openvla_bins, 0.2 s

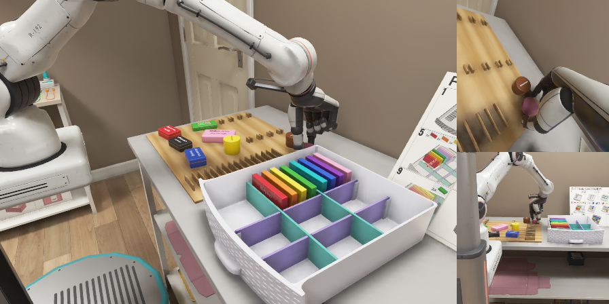R 223 -19 832, 12 90 42, 57 -41 71, 37, tips 22 26 177, 22 107 179, 9 62 105, -14 57 94, -30 56 84. Base. Camera 406, -5 -89 -45

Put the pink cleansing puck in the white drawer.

128 128 128 128 128 128 54 128 130 128 128 126 128 128 128 128 128 128 128 128 128 128 128 128 128
